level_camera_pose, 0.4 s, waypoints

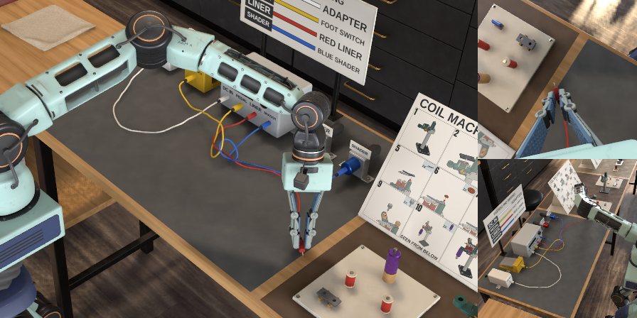R 183 1141 1183, 1 97 -26, -100 0 -3, 11. Base. Camera 1175, 3 62 78, 100 -5 0
R546785546501597474400500497011 B500500500

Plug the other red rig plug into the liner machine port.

R544773557510597476408500460000
